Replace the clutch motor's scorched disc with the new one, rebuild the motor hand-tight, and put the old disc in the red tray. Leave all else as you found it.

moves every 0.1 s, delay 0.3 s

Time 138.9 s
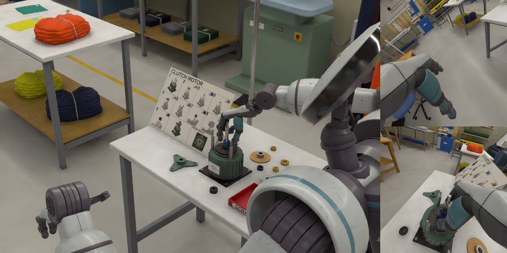C530 R536751663475594477432500574025t522527654i522590655m509554593e671685608 L412730492500600500569500427119t521513652i530370654m506370654e472749398

Rt500505500i501495500
Rt499505500i500496500
Rt500505500i500496500
Rt500500499i500495500
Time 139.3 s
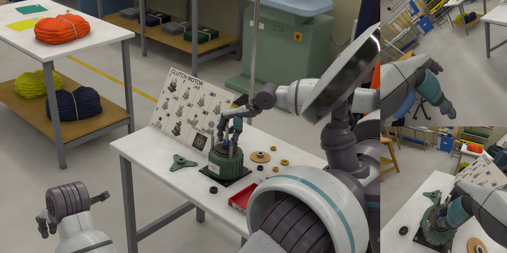C530 R536751663475594477432500574016t522533654i523585655m509554593e671685608 L412730492500600500569500427119t521513652i530370654m506370654e472749398

Ri500495500
Rt500504499i500499500
Rt501510498i501496498m500500498
Rt501515497i501491497m500499496
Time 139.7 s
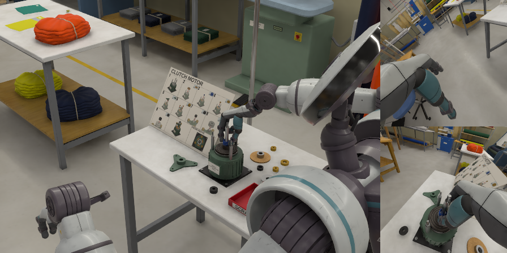C530 R536751663475594477432500574012t521535653i523581655m509554593e671685608 L412730491500600500569500427119t521513652i530370654m506370654e472749398

Rt501515497i502489497
R499498501m500500496
R499492501i502489497m500500496
R499485501m500500496
